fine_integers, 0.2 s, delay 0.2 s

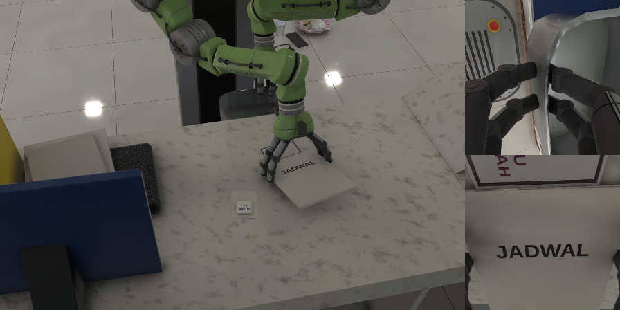R 527 103 794, 34 8 -94, -21 98 0, 126, tips 18 -81 142, 18 80 142, -18 80 142, -18 -80 142. L 163 115 729, 35 -2 -93, 93 -7 36, 0, tips 18 3 145, 18 -11 144, -18 -9 145, -18 4 145. Camera 1248 -201 1663, -67 13 -73, 19 98 0
52740,10309,79370,-2893,27726,575,12610,1836,-8062,14227,1842,8027,14218,-1842,8026,14245,-1842,-8039,14235,16334,11525,72862,20916,19441,3593,0,1812,321,14512,1842,-1146,14448,-1842,-863,14513,-1842,438,14512

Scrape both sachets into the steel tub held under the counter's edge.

45350,8795,79226,-2918,27879,538,12610,1844,-6361,14821,1842,5460,14979,-1842,5466,14976,-1842,-5392,15011,16427,11517,72976,20844,19391,3617,0,1912,-2395,12702,1742,2936,11452,-1942,3437,10913,-1942,-3562,11012
